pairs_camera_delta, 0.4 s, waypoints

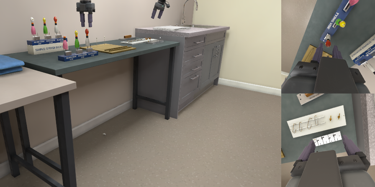R 138 -683 2001, -30 80 52, 61 -26 75, 94. L -319 -406 1326, -3 93 36, -98 -10 18, 34. Base. Camera 1099, 3 -94 -35

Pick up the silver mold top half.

R: position x=+0 y=+0 z=+0 | L: position x=+1 y=-38 z=-14 rotation rx=-0.1 ry=+0.0 rz=+0.0 | base forward=+0 left=+0 turn_left=+0.0
